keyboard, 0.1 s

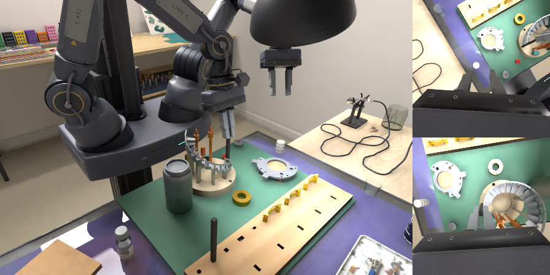R 60 353 624, 16 97 -20, -79 0 -61, 8. L 223 289 761, 4 91 -42, -100 0 -9, 35. Base. Camera 488, 0 51 86, 100 0 0

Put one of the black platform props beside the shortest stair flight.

R> f4
